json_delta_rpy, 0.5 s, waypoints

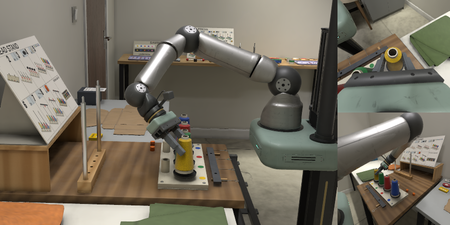R 397 290 913, -68 36 -64, 48 88 0, 46. Camera 442 1478 1353, 1 -96 -27, -100 -1 2

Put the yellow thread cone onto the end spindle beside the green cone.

{"arm": {"position": {"x": -0.1, "y": -0.1, "z": -7.6}, "rotation": {"roll": -0.1, "pitch": -0.2, "yaw": 0.0}, "grip": 0.57}}
